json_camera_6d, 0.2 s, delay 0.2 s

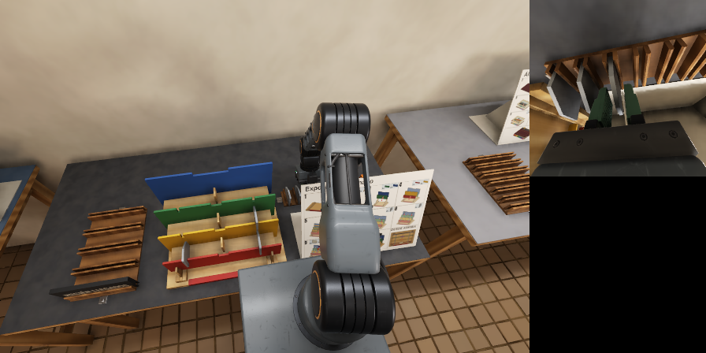R 171 49 931, 6 82 57, 99 -14 9, 22. Base. Camera 848, 0 -58 -81
{"arm": {"position": [0.171, 0.049, 0.931], "rotation": [-0.154, -0.555, 0.818, 0.986, -0.137, 0.092], "gripper": 0.022}, "base": [0.000, 0.000, 0.000]}

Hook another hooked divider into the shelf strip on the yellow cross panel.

{"arm": {"position": [0.171, 0.049, 0.931], "rotation": [-0.154, -0.555, 0.818, 0.986, -0.137, 0.093], "gripper": 0.000}, "base": [0.000, 0.000, 0.000]}
